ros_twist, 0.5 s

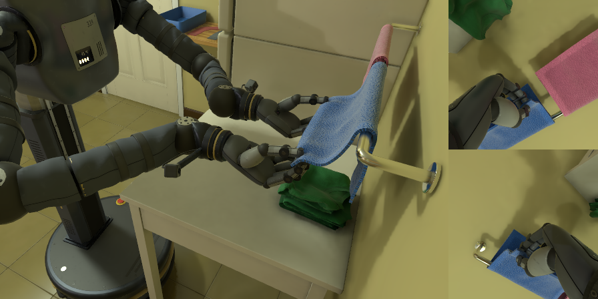R 708 -232 1118, 76 -8 64, 64 -7 -77, 0, tips 16 42 122, 20 57 125, 4 56 124, -13 52 122, -27 54 109. L 729 -33 1115, 77 -4 64, -64 4 77, 0, tips 16 -43 121, 21 -58 124, 5 -57 124, -13 -54 122, -28 -56 110. Base. Camera 717 -635 1422, -25 75 -61, 94 34 4

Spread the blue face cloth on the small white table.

right_twist: {linear: {x: -0.075, y: 0.012, z: 0.059}, angular: {x: 0.02, y: 0.22, z: 0.00}}
right_gripper: {position: 0.000}
right_thumb: {thumb_x: 0.000, thumb_y: 0.000, thumb_z: 0.000}
right_index: {index_x: 0.000, index_y: 0.000, index_z: 0.000}
right_middle: {middle_x: 0.000, middle_y: 0.000, middle_z: 0.000}
right_ring: {ring_x: 0.000, ring_y: 0.000, ring_z: 0.000}
right_little: {little_x: 0.000, little_y: 0.000, little_z: 0.000}
left_twist: {linear: {x: -0.073, y: 0.013, z: 0.058}, angular: {x: 0.00, y: 0.21, z: 0.09}}
left_gripper: {position: 0.000}
left_thumb: {thumb_x: 0.000, thumb_y: 0.000, thumb_z: 0.000}
left_index: {index_x: 0.000, index_y: 0.000, index_z: 0.000}
left_middle: {middle_x: 0.000, middle_y: 0.000, middle_z: 0.000}
left_ring: {ring_x: 0.000, ring_y: 0.000, ring_z: 0.000}
left_little: {little_x: 0.000, little_y: 0.000, little_z: 0.000}
cmd_vel: {linear: {x: 0.000, y: 0.000}, angular: {z: 0.000}}
